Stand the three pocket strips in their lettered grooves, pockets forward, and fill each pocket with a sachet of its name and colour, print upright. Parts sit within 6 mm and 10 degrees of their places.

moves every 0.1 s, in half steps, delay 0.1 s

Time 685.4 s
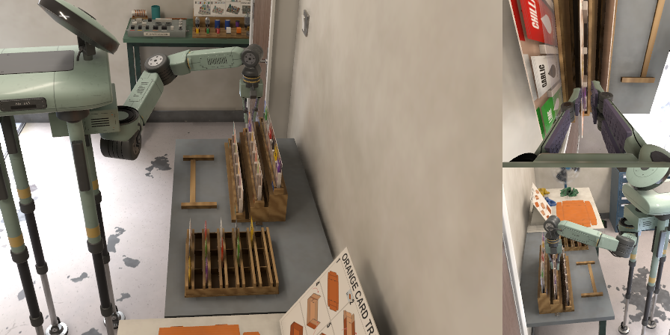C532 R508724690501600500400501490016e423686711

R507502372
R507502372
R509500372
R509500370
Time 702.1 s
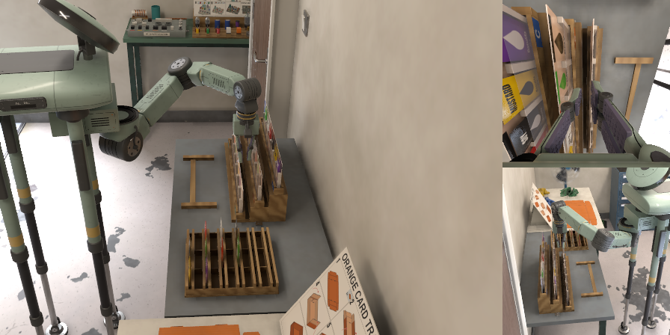C532 R502730627500600501400500490016e450683696

R475522379e575516442
R469520377e568504434
R463516381e564506430
R449512383e564516426
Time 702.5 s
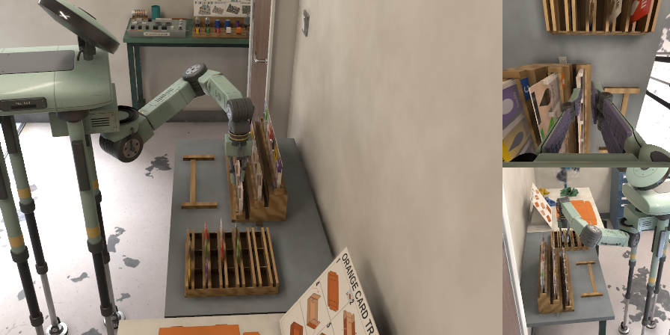C532 R495735597500600501400500491016e465685681

R439508391e550502427
R428504396e544496421
R426504400e548512417
R444520417e540520427
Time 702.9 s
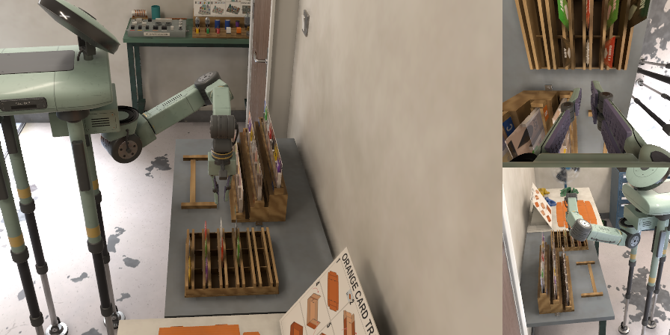C532 R482736577500600501400500490016e476686664

R464534435
R483526462
hold
R500500500
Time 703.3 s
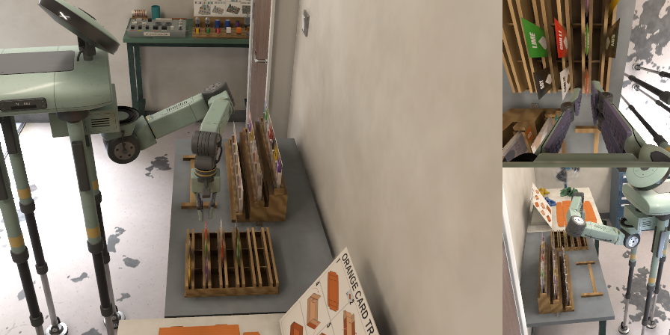C532 R476741565500600501400500490016e480687655

hold
R500506500
R500534500
R502560500500500500484
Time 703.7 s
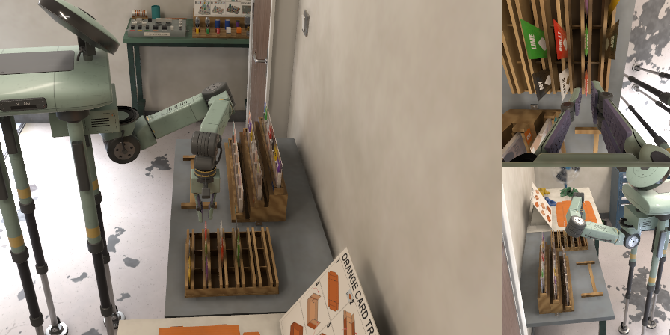C532 R476742565500600500400500490016e480688656

R502548500
R500516500
hold
hold
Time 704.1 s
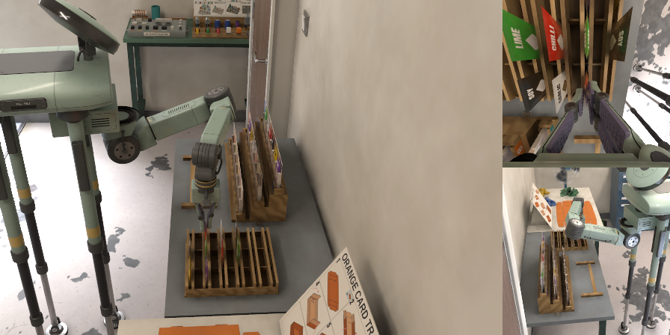C532 R476750565500600500400500491006e481691656

hold
hold
hold
R500492500
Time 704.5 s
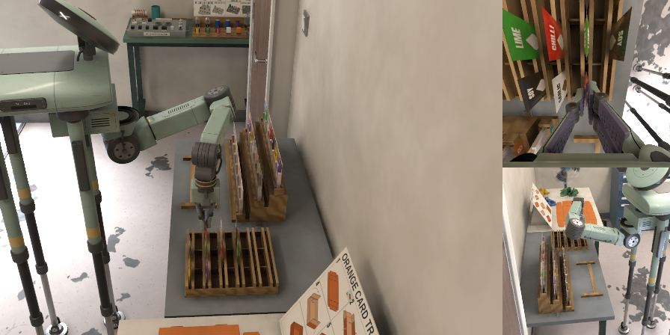C532 R476750566500600500400500491004e481691656

R500454500
R502410502
R504384504
R512382514498500500500
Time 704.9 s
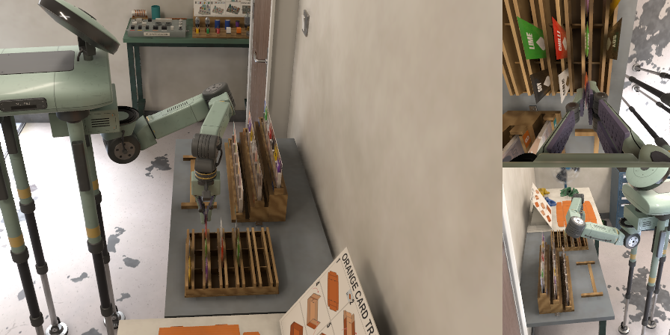C532 R476737566500600500400500490004e478684656

R539404537
R565430560498500500500
R582456578496500500500
R590474586496500500500
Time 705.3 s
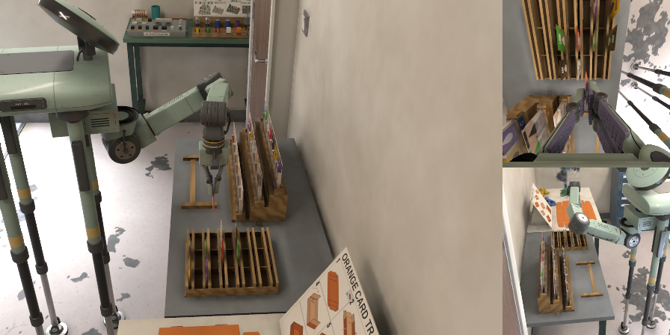C532 R485718575500600498400500491004e474682665

R594482588496500500500
R590482586496500498500
R584482596
R570486600496500498500e471506551
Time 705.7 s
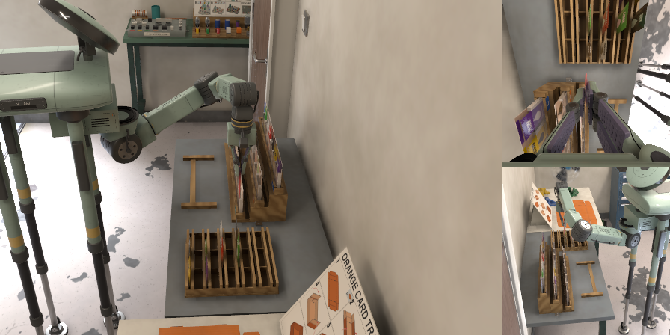C532 R507713597500600494400499491004e470687676

R547492609494500498500e454500565
R523496621494500498500e442510577
R505500624494500498500e428504580
R499500626494500498500e424502574
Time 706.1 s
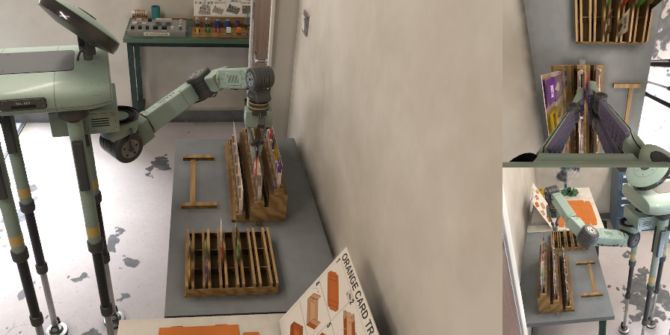C532 R513712618501599489400500491004e458688691

R499504628494500500500e430512566
R501508624494500500500e429504554
R503516608e439500541
R502518588
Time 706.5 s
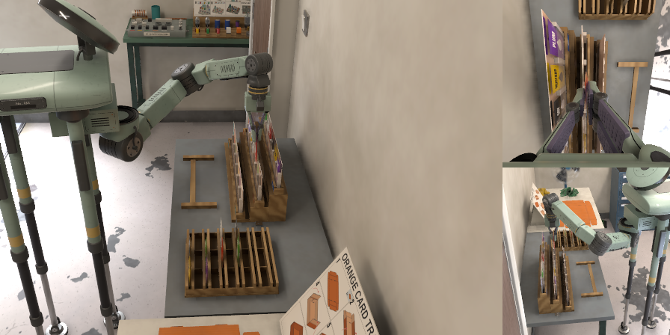C532 R513713645501599484400500491004e443689703

R501522552
R500524520
R500516506
R498510506502500500500
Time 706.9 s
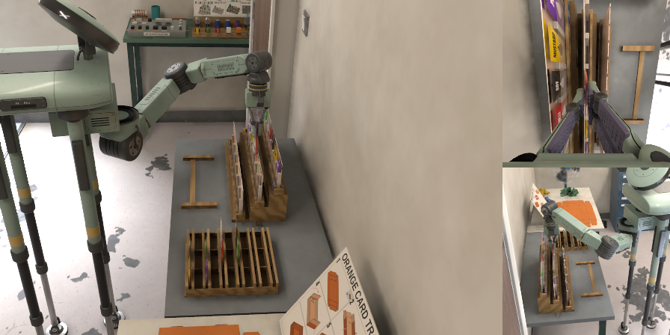C532 R514718655501599484400500491004e440692706

R500514492514498502500
R499524476528498503500
R499542476524500501500
R498552486512502500500
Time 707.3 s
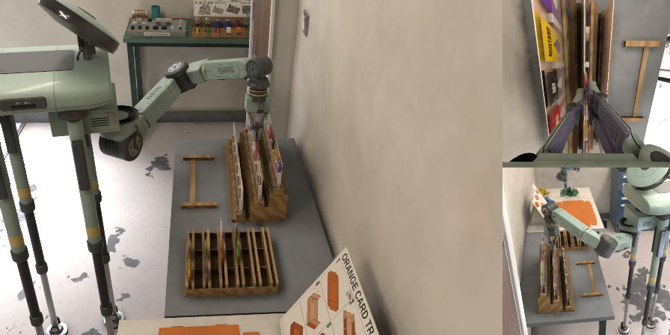C532 R513722652500600498400500490004e443689703

R498536496
hold
hold
hold
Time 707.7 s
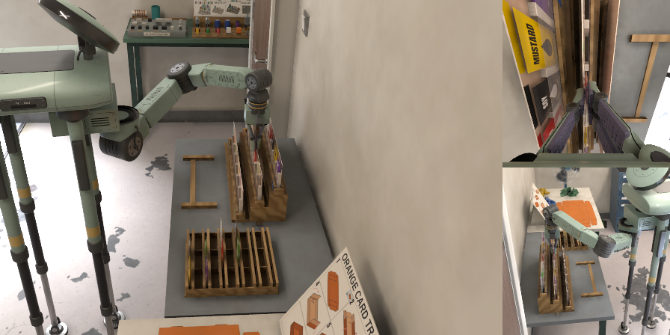C532 R513728651500600500400500491004e443691704

R500500502500500500510
hold
R500500500
hold
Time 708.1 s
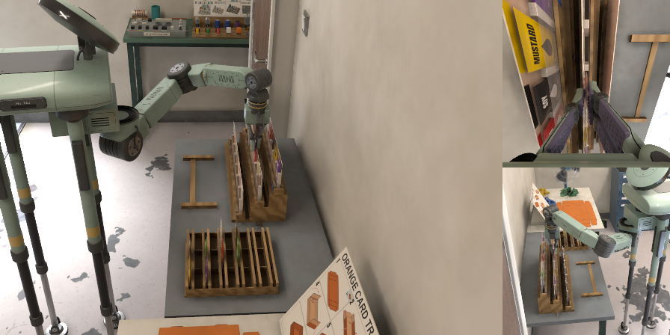C532 R513728651500600500400500491012e443691704

R500498494
R497482466
R492468434
R490476404
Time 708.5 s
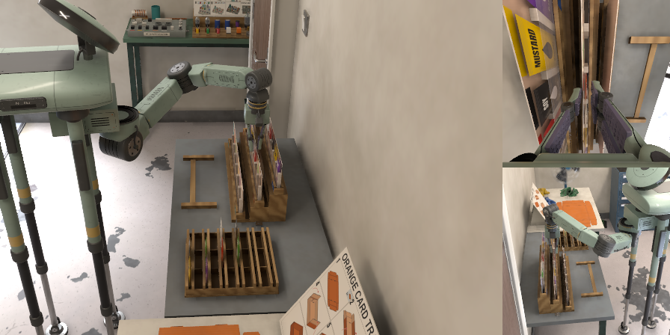C532 R513726646500600500400500491016e446688701

R489494388
R489502382
R487502380
R489502380498500500500
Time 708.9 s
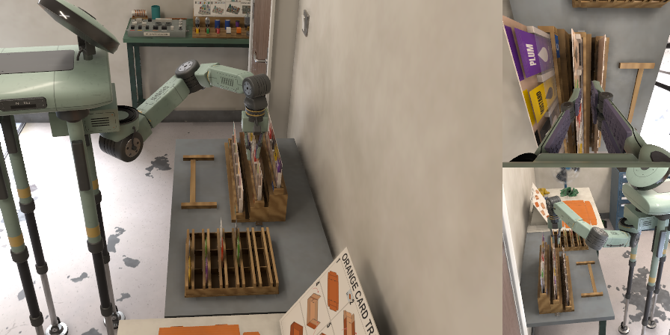C532 R510724623500600501400500491016e457683690

R489504380
R489508380
R487514380e560514423
R485520382e560524421
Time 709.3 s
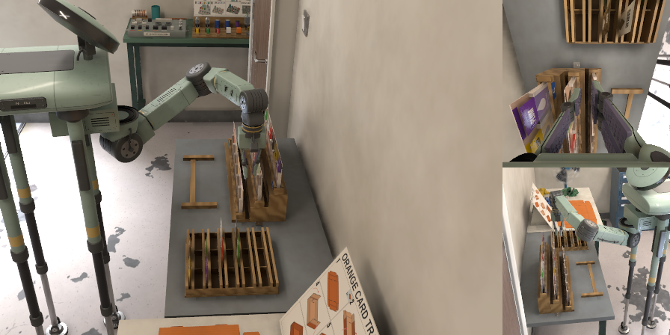C532 R508725597500600500400500491016e469682674

R485526382e552516417
R483526386
R483528386
R483530384
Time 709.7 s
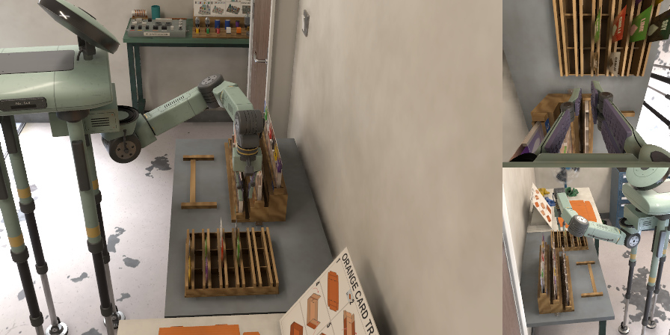C532 R504730572500600500400500491016e479684654

R485534388
R490542408
R496546432
R499532464
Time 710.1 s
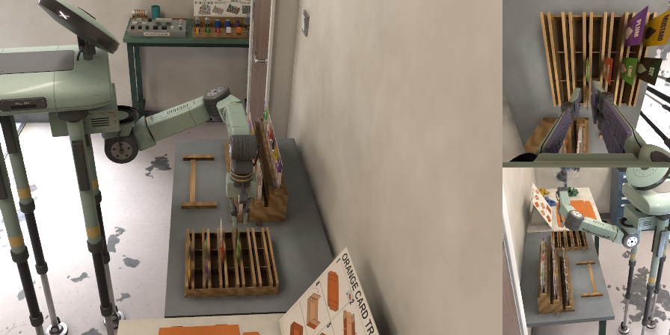C532 R501739550500600501400500491016e483687637

hold
hold
hold
R502534500
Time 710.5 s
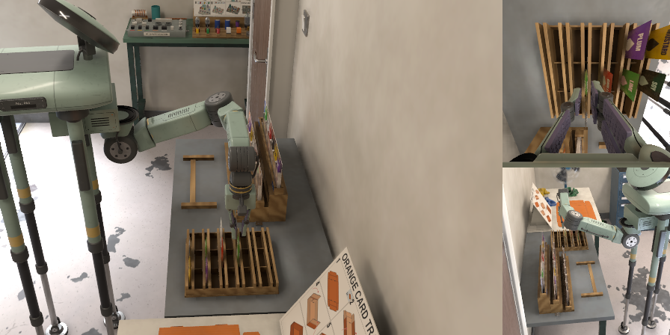C532 R501741547500600500400500491016e484687636

R502564500500500500484
R500552502
hold
hold
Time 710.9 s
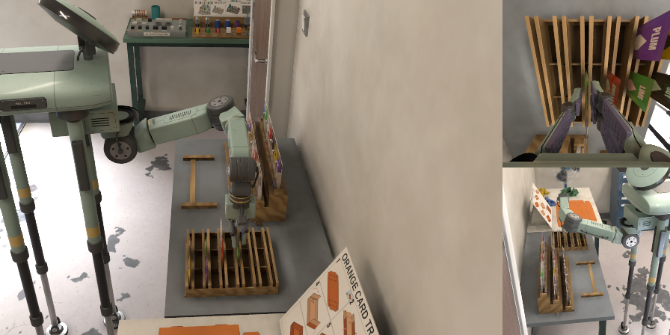C532 R502750547500600500400500491008e485691636

hold
hold
hold
R500500500
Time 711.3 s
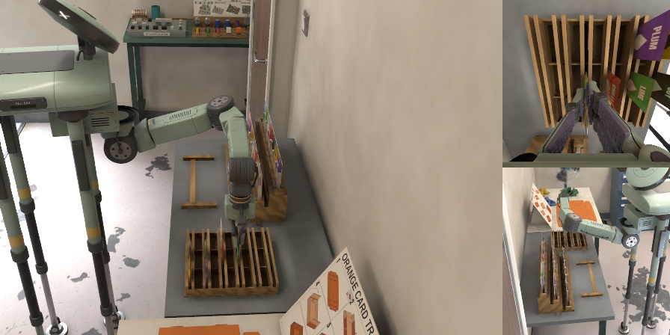C532 R501750548500600500400500491004e485691636

R500492500
R502452500
R502408500
R500380502
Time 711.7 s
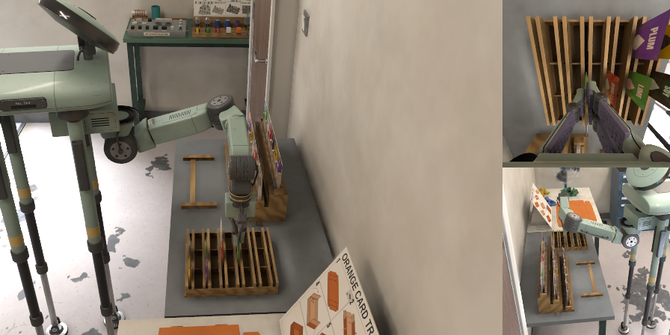C532 R502743548500600500400500491004e483687636

R500378510
R509392542498500500500
R518418578
R525450607496498500500
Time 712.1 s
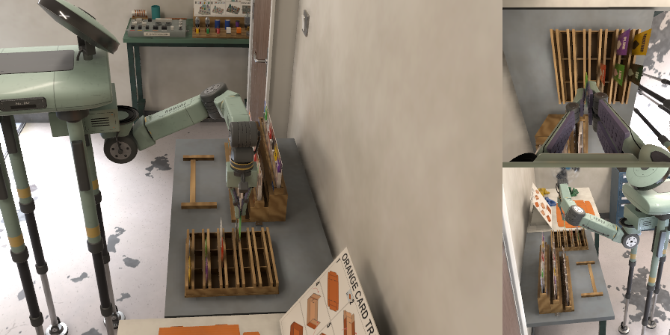C532 R503719554501600499400501491004e479678642

R527478619496500502500
R527492625496500502500
R527492627
R527490627496500500500
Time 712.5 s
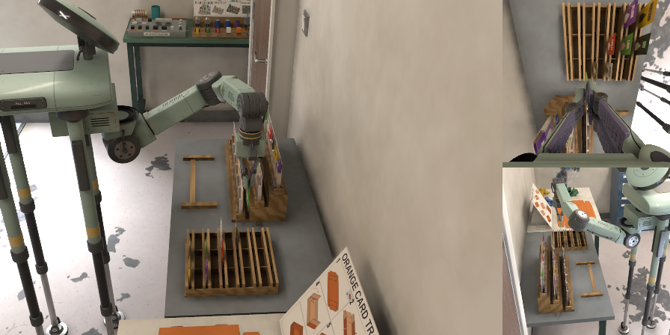C532 R508714579500600495400500490004e473679664

R527492629496500500500
R521496628494500500500
R517498630492500500500
R511502628490500498500
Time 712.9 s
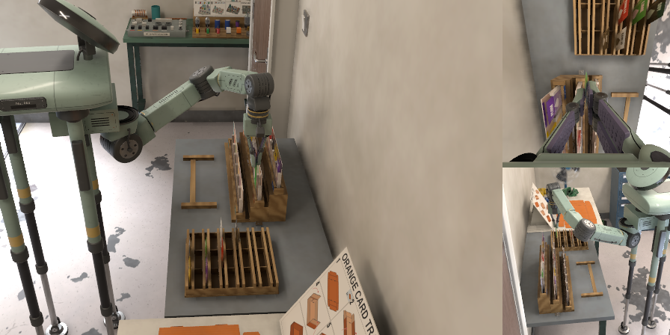C532 R513712606501599490400500490004e464685684

R509508628490500498500
R507516612494500500500e443524563
R504520590e447504545
R501524554e467500527
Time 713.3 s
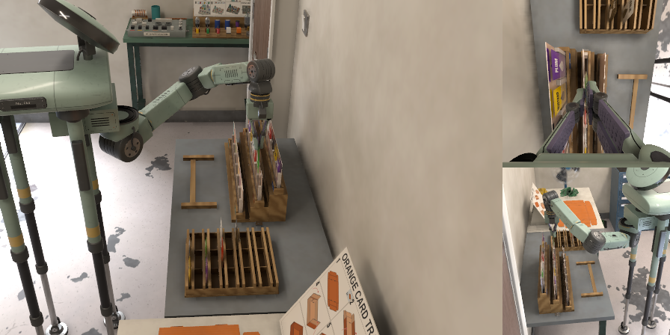C532 R515714631501599484400500491004e452690698

R501522522
R500516508
R500510504502500500500
R500514490514500502500
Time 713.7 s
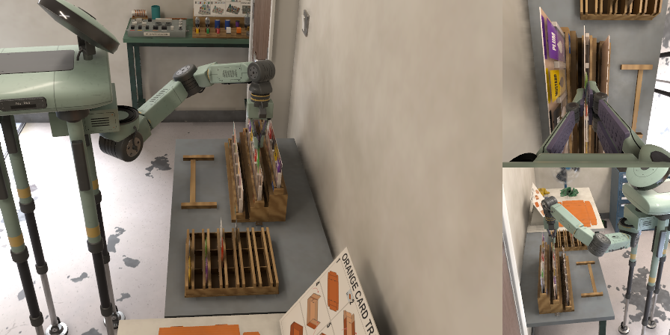C532 R515718637501599485400500491004e450691700

R499526476528500503500
R499542476526500501500
R498550486512500500500
R498536498
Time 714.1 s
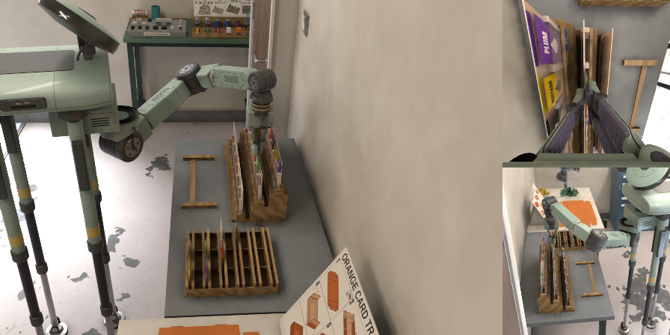C532 R515725633500600500400500491004e454688695

R500514500
hold
hold
R500500500500500500510
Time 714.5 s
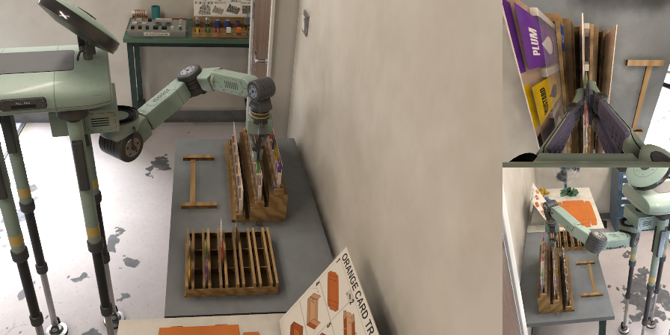C532 R515728633500600500400500491004e454689696

hold
hold
hold
R500496494
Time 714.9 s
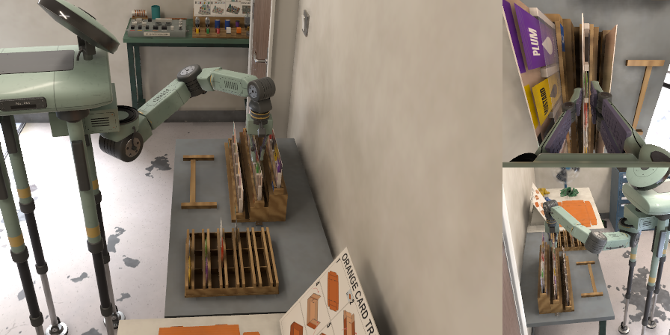C532 R515728633500600500400500491016e454689696

R493482466
R486468432
R480476400
R479496386
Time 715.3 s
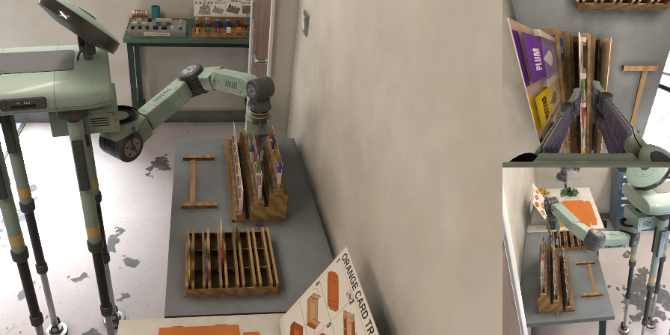C532 R513724623500600500400500491016e459685689

R477508381
R475512381
R469522381
R467532385
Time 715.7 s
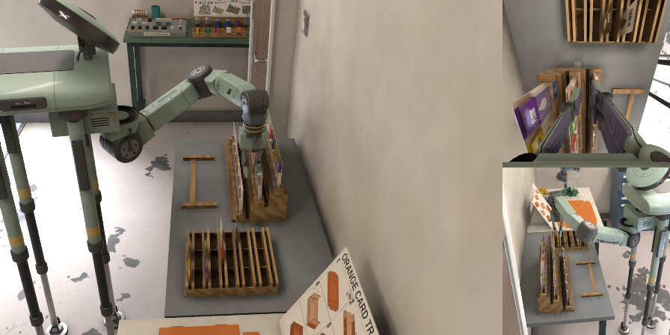C532 R508726597500600500400500491016e469682674

R467542391e544514429
R468550395e552540429
R476556413e545542439
R486554436
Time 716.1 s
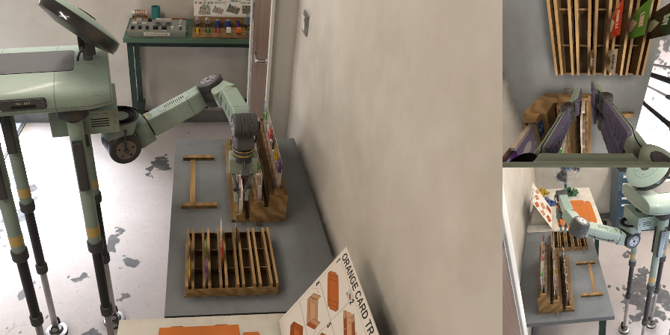C532 R501735574500600500400500491016e479687659

R493534468
R498514490
hold
hold
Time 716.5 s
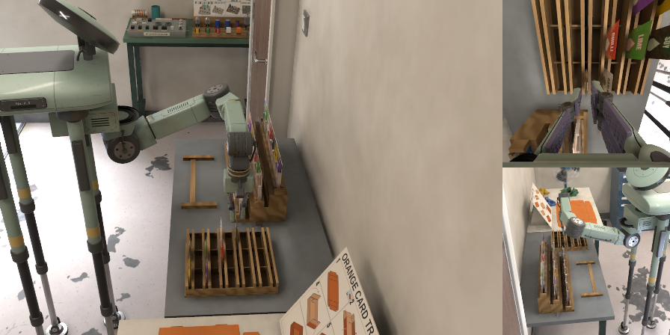C532 R500741568500600500400500490016e481689656

R500534500
R500562500500500500484
R500550500
R500518500
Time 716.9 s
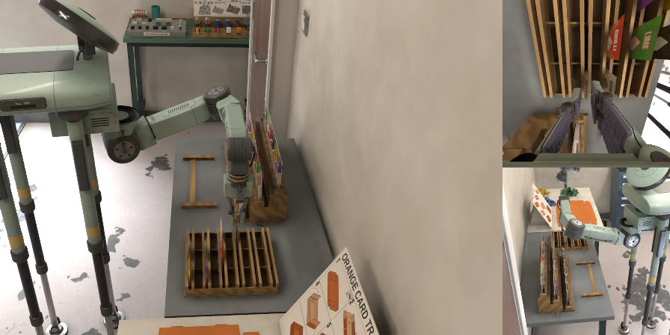C532 R500749568500600500400500491014e482693656

hold
hold
hold
hold
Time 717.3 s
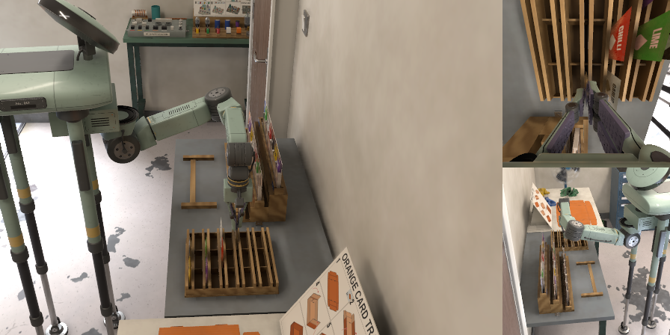C532 R500750568500600500400500490005e482693656

hold
R500490500
R500450500
R502404502
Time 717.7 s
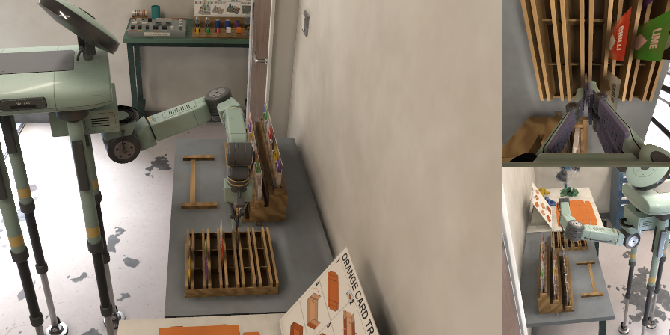C532 R500749568500600500400500491004e481691656

R504376510
R511374522498500500500
R529398551496500500500
R546426585494500500500
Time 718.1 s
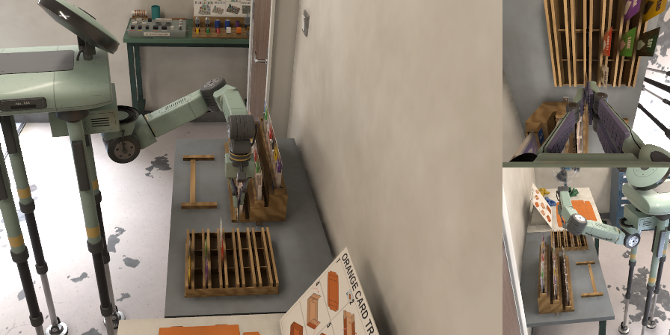C532 R501723571501600498400500491004e476681658

R557448609492500500500
R557466617492500500500
R547488621492500500500
R535502625490498498500
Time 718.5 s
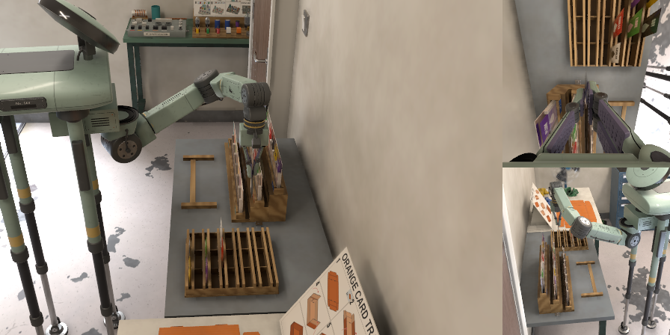C532 R513713594500600492400500491004e470684675

R523510617488498498500
R514514598490500498500
R507520558
R503522522
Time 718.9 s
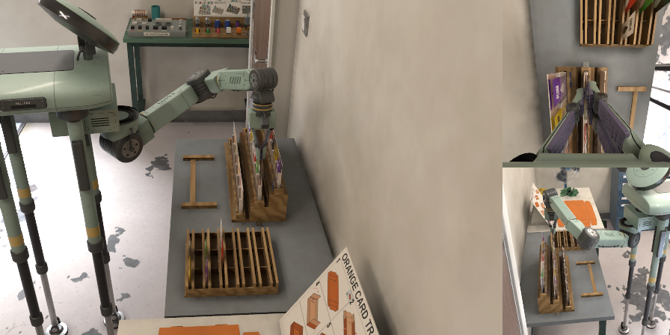C532 R517715617502599484400500490004e461692690

R500516506
R498510504502500502500
R500514492514500502500
R499524476528500503500
